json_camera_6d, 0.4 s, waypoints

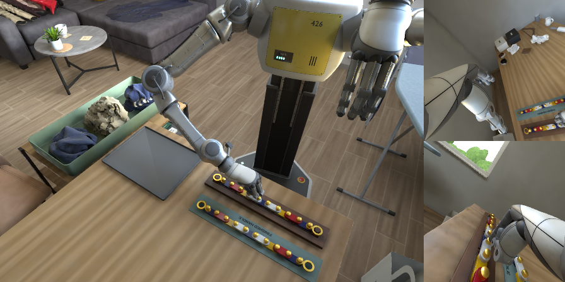R 162 192 942, 38 79 49, 74 6 -67, 0, tips 22 47 87, 19 51 134, 6 47 80, -10 43 71. L 255 -93 487, 1 71 71, 37 -66 65, 104, tips 9 10 133, 25 -112 135, 6 -113 135, -11 -113 131. Base. Camera 863, -1 -71 -71
{"right": {"position": [0.162, 0.192, 0.942], "rotation": [0.558, -0.613, 0.558, 0.739, 0.062, -0.671], "gripper": 0.000, "thumb": [0.022, 0.047, 0.087], "index": [0.019, 0.051, 0.134], "middle": [0.006, 0.047, 0.080], "ring": [-0.010, 0.043, 0.071]}, "left": {"position": [0.255, -0.093, 0.487], "rotation": [-0.930, -0.255, 0.267, 0.368, -0.660, 0.655], "gripper": 0.104, "thumb": [0.009, 0.010, 0.133], "index": [0.025, -0.112, 0.135], "middle": [0.006, -0.113, 0.135], "ring": [-0.011, -0.113, 0.131]}, "base": [0.000, 0.000, 0.000]}

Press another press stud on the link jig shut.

{"right": {"position": [0.158, 0.202, 0.958], "rotation": [0.562, -0.613, 0.556, 0.736, 0.063, -0.674], "gripper": 0.000, "thumb": [0.023, 0.047, 0.087], "index": [0.018, 0.054, 0.135], "middle": [0.006, 0.047, 0.080], "ring": [-0.010, 0.044, 0.072]}, "left": {"position": [0.255, -0.094, 0.489], "rotation": [-0.930, -0.255, 0.267, 0.369, -0.659, 0.655], "gripper": 0.104, "thumb": [0.009, 0.010, 0.133], "index": [0.025, -0.112, 0.135], "middle": [0.006, -0.113, 0.135], "ring": [-0.011, -0.113, 0.131]}, "base": [0.000, 0.000, 0.000]}
